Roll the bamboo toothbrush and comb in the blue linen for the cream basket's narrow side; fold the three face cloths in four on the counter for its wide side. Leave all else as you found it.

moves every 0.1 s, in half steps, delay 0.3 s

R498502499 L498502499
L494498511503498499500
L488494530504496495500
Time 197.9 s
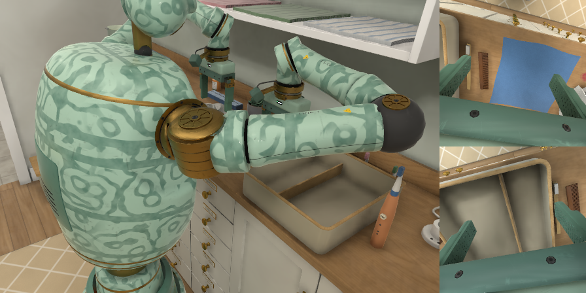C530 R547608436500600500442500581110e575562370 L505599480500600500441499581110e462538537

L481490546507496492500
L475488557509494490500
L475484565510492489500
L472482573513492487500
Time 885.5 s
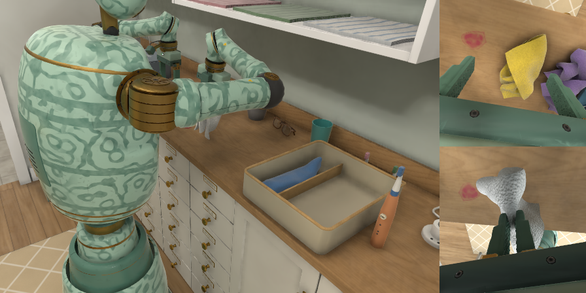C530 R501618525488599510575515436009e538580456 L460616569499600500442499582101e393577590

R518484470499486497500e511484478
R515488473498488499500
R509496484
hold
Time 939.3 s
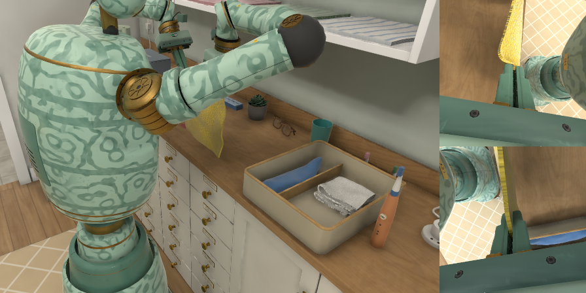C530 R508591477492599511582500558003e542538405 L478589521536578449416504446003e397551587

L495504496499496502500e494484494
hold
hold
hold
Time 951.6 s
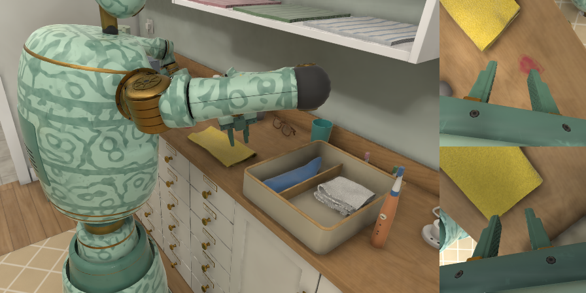C530 R524634483512596523597484516034e550561409 L475630548534592482412538530047e392581589

R501502503498530514500 L461480563513532513503
R503502503496532513500 L461482567513532513500
R503504503496534511500 L461484569513530513500
R503506503496534511500 L463484568511528510500
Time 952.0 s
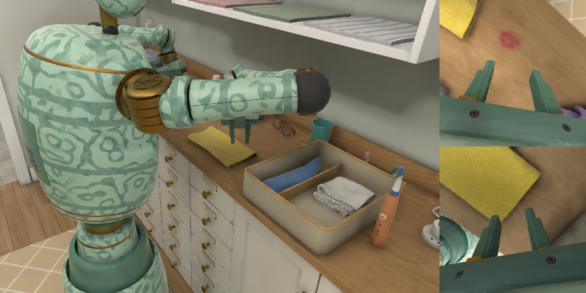C530 R525633484506598520599496490034e550563409 L466623563519597487420523555053e387576589

R501506504496532511500 L464486566510526509504
R501508504497532510500 L465490562510522509500
R500508506497532510500 L469492557510520509500
R500510506497530510500 L471492551508520509500
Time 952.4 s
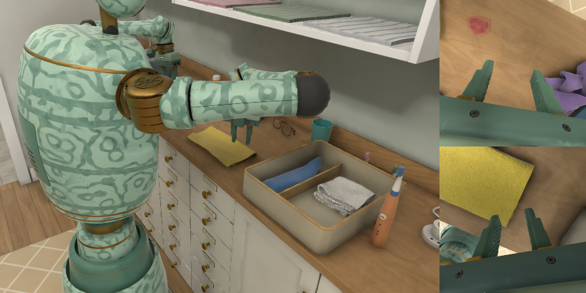C530 R526634485501599516594504465034e551566410 L458619577510599492433512573057e382574588

R501510504497526510500 L472494548506518508503
R501510504497524510500 L475496544506514506500
R500510506498524508500 L479496539507512504500
R498512506498522508500 L486500523505508504500
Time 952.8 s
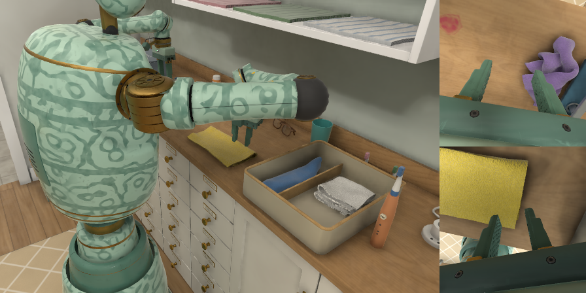C530 R526635486497599513583509445034e551568412 L452617589503600496444505583060e379574587

R499510504498520508500 L495502509
R499510504498518506500
R499510504498516506500
R499510504498516506500
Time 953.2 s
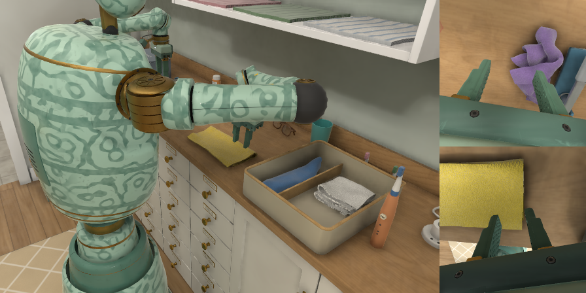C530 R526637487493599512571513431034e551571413 L449616594500600499449501586060e378573587

R499510504499514504500
R499506502499508502500
hold
hold
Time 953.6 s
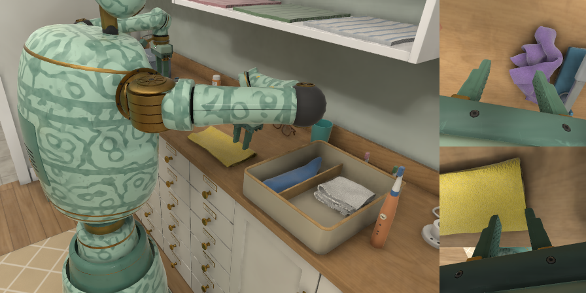C530 R526639488491599511563514424034e551572414 L449616595500600499449501586060e378573587

R499514497
R499528497
R497540495500502500500
R496544494
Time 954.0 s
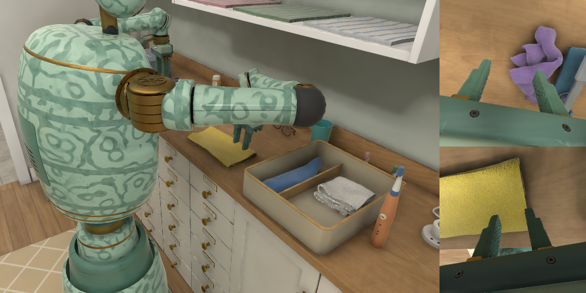C530 R526639489491599511561514422034e551573414 L449616594500600499449501586060e378573587

R497540495
R497532497
R499518497
hold
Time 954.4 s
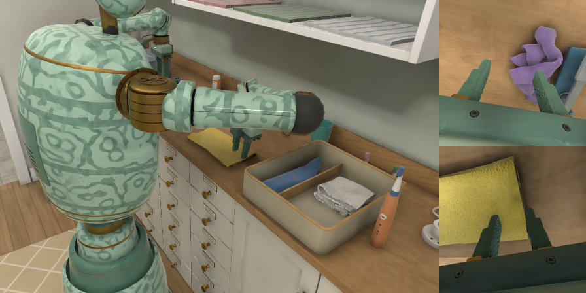C530 R525648487491599511561514422034e551577414 L449616594500600499449501586060e378573587

R500502500
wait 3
R498504499
R498508499
R500510500
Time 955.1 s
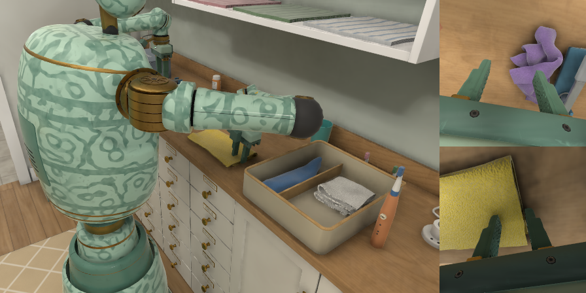C530 R525651487491599511561514422034e551580414 L449616594500600499449501586060e378573587

R500508500
R500508500
R498508499
R498508499
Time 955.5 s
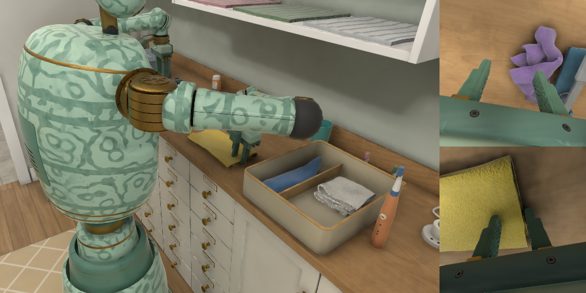C530 R525652487491599511561514422034e551580414 L449616594500600499449501586060e378573587

R501510498
R500502500
hold
hold
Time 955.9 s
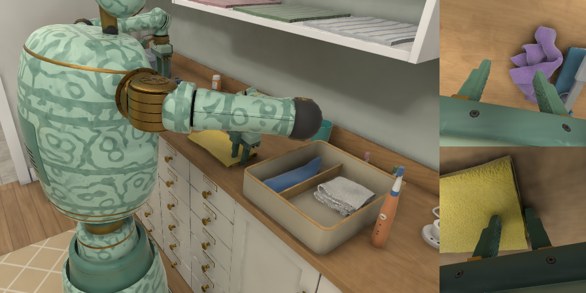C530 R525653487491599511561514422034e551581414 L449616594500600499449501586060e378573587

hold
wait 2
R498502499500500500495
R498504499
R497504501500500500492
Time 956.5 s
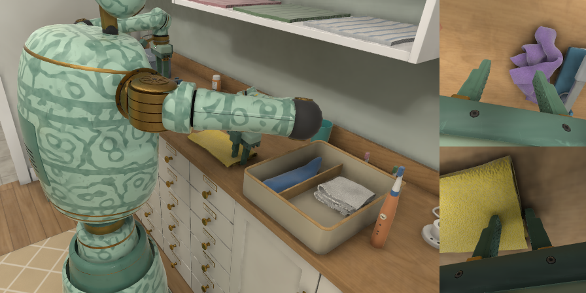C530 R525653487491599511561514422034e551581414 L449616594500600499449501586060e378573587

R497504503
R496506505
R496506505500502500497
R494504504500502500490
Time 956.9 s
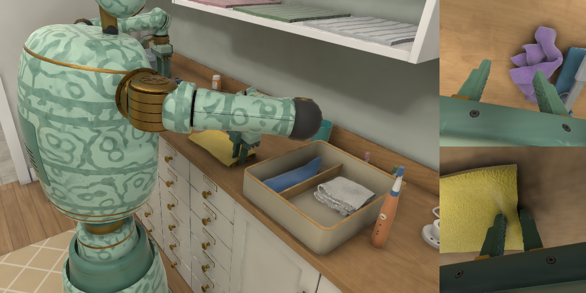C530 R525653488491599511561515422021e551581415 L449616594500600499449501586060e378573587

R497504503500500500500
R497506503500498500496
R495506503
R495504503500500500494
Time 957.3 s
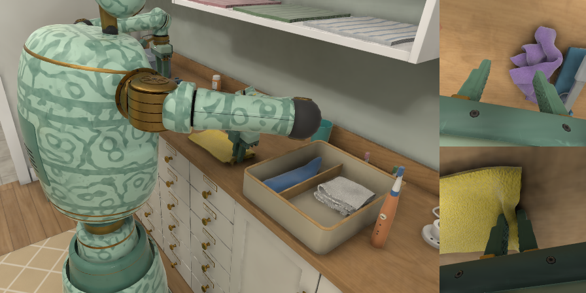C530 R524653489491599511560515422014e551581416 L449616594500600499449501586060e378573587

R496504505
R496506505500500500494
R497506503500500500494
R497504503500500500495
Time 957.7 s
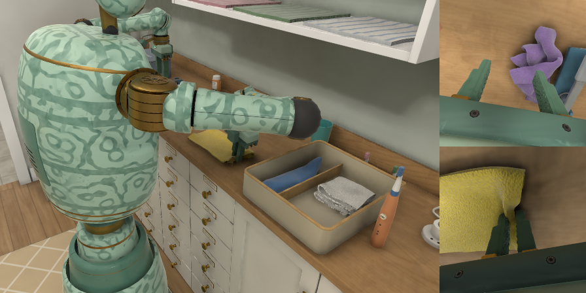C530 R523653490491599512561515422011e551581417 L449616594500600499449501586060e378573587

R497506501500500500495
R498506499498500499495
hold
hold
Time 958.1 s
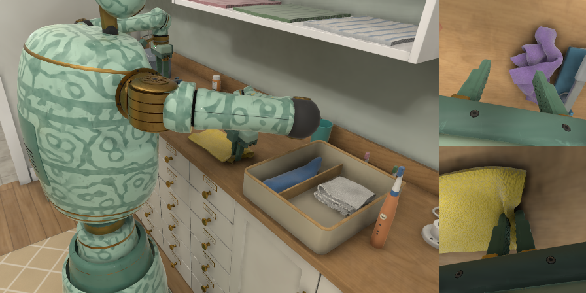C530 R523653490490599512561515422010e551582417 L449616594500600499449501586060e378573587

R498506499
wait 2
R497498501500500500500
R497490503
R494484504501500498500
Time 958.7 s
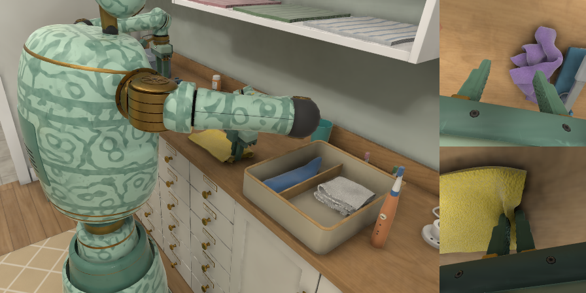C530 R523653490491599511561515422010e551581418 L449616594500600499449501586060e378573587

R494482506499500497500
R493482508
R493482508
R491480508498498499500
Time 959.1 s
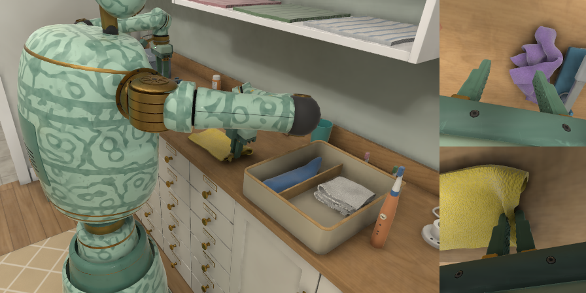C530 R522649491492599511561514422010e551580419 L449616594500600499449501586060e378573587

R489478509497498497500
R489478513497500497500
R486478517496500499500
R484476518497500497500
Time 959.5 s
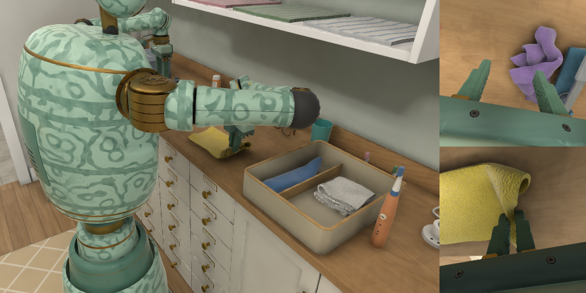C530 R521645493492599510562513422010e551578421 L449616594500600499449501586060e378573587

R483476520495498496500
R480478523493498496500
R479480525493500496500
R479480527494500494500
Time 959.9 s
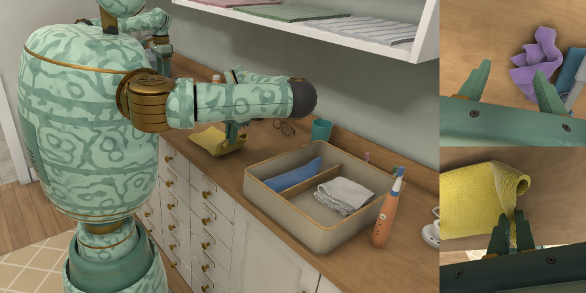C530 R517639498495600507562509422010e550573429 L449616594500600499449501586060e379573587

R476482530494498494500
R473486531492498493500
R473490531492498493500
R473494531492498491500
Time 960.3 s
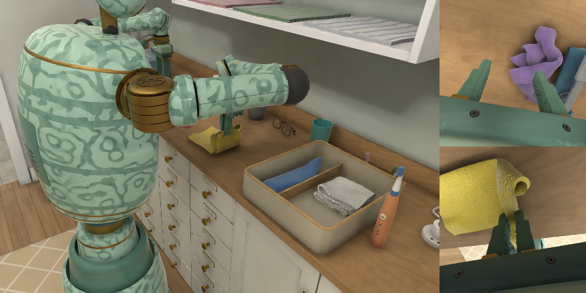C530 R512634504499600502563502422010e547568440 L449616594500600499449501586060e379573587

R472500533492498491500
R473506531492498493500
R476512530492498493500
R478518529494498494500
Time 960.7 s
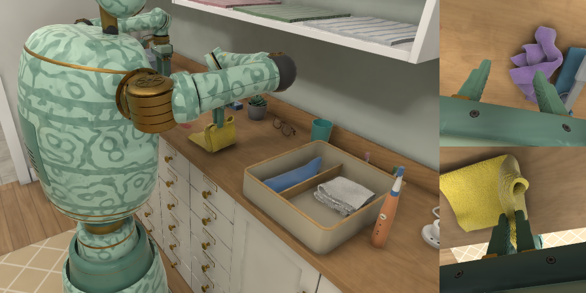C530 R507633511505600495564493423010e540565452 L449616594500600499449501586060e379573587

R479518527496498494500
R480520523496500494500
R483520520496500494500
R484518518495500496500
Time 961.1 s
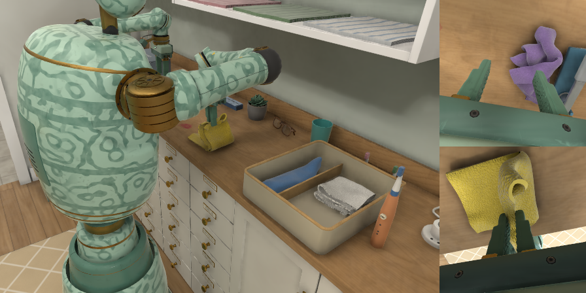C530 R502636517509599489565486425010e533566463 L449616594500600499449501586060e379573587

R484518516495498496500
R487520513497498497500
R490520511497500495500
R492518512497500497500
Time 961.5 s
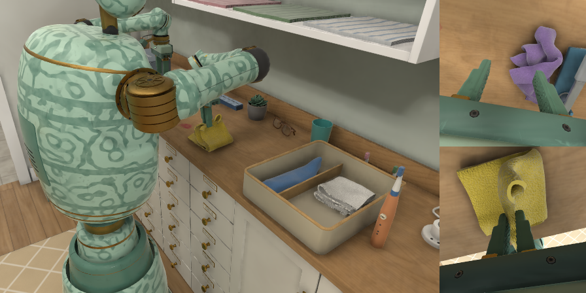C530 R499639521512598486564481425010e529567468 L449616594500600499449501586060e379573587

R493518510497500497500
R491520508
R492518506499498497500
R497510503
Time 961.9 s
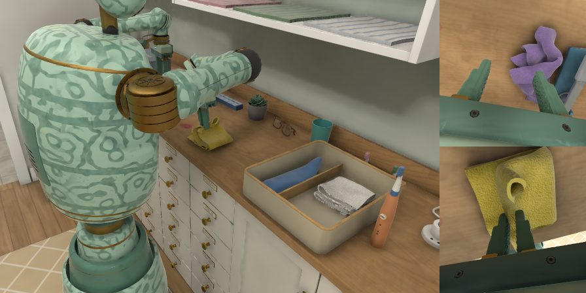C530 R496643524515597483564477426010e523570474 L449616595500600499449501586060e378573587

hold
R500502500
hold
hold
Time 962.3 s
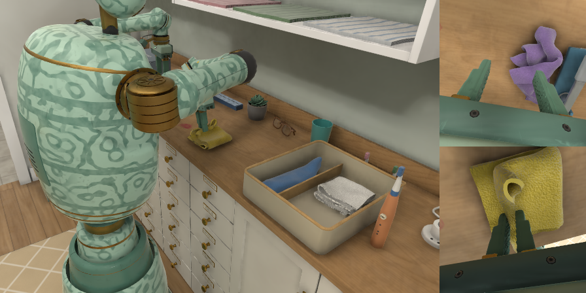C530 R495645525516597482564476427010e521571475 L449616594500600499449501586060e378573587

R498506499498500499500
R498510499497500497500
R497512501495500496500
R497510501497500497500
R497510501497500497500
R500510500497500497513
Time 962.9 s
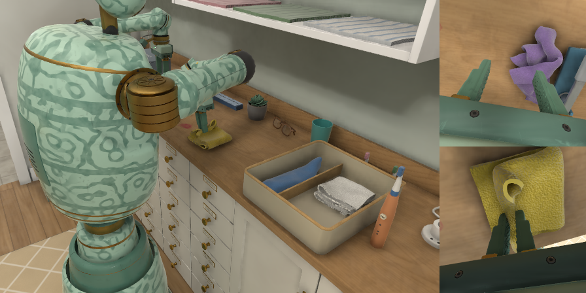C530 R495647525517596480564474428010e519572477 L449616594500600499449501586060e378573587

R504502493
R511492487501500498525
R514484483
R511484485
